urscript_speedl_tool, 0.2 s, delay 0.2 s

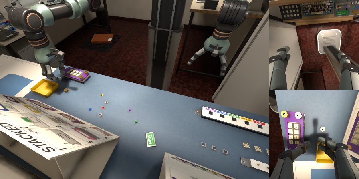R -354 397 456, 0 100 0, -27 0 -96, 19, tips 0 -19 145, 12 17 146, -12 18 147. L 322 409 500, 0 100 1, -87 -1 49, 126, tips 0 75 145, 12 -74 147, -12 -74 147. Base. Camera 471, -2 75 67, 100 3 0

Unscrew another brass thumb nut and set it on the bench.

speedl(in_tool([-0.052, -0.025, 0.000, 0.01, 0.01, 1.99]), a=5) # right
rq_move(216) # right
set_thumb([0.000, 0.000, 0.000]) # right
set_index([0.000, 0.000, 0.000]) # right
set_middle([0.000, 0.000, 0.000]) # right
speedl(in_tool([0.000, 0.000, 0.000, 0.00, 0.00, 0.00]), a=5) # left
rq_move(0) # left
set_thumb([0.000, 0.000, 0.000]) # left
set_index([0.000, 0.000, 0.000]) # left
set_middle([0.000, 0.000, 0.000]) # left
set_base([0.000, 0.000, 0.00])
